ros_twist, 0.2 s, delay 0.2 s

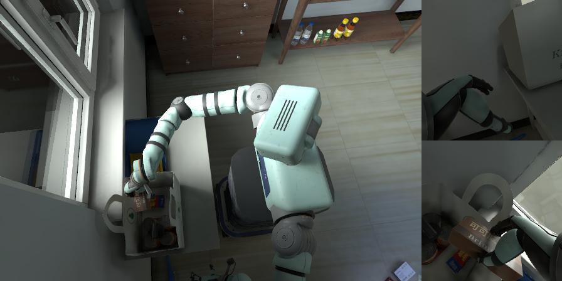R 556 3 275, -17 12 -98, 99 1 -17, 41, tips 12 12 105, 18 66 106, 3 66 106. L 356 319 66, 29 -41 -87, -95 -24 -21, 72, tips 13 3 105, 18 -82 106, 3 -81 105. Base. Camera 302 219 1277, -4 -37 -93, -99 12 0

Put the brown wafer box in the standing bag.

right_twist: {linear: {x: 0.000, y: 0.000, z: 0.000}, angular: {x: 0.00, y: 0.00, z: 0.00}}
right_gripper: {position: 0.026}
right_thumb: {thumb_x: 0.000, thumb_y: 0.000, thumb_z: 0.000}
right_index: {index_x: 0.000, index_y: 0.000, index_z: 0.000}
right_middle: {middle_x: 0.000, middle_y: 0.000, middle_z: 0.000}
left_twist: {linear: {x: 0.000, y: 0.000, z: 0.000}, angular: {x: 0.00, y: 0.00, z: 0.00}}
left_gripper: {position: 0.072}
left_thumb: {thumb_x: 0.000, thumb_y: 0.000, thumb_z: 0.000}
left_index: {index_x: 0.000, index_y: 0.000, index_z: 0.000}
left_middle: {middle_x: 0.000, middle_y: 0.000, middle_z: 0.000}
cmd_vel: {linear: {x: 0.000, y: 0.000}, angular: {z: 0.00}}
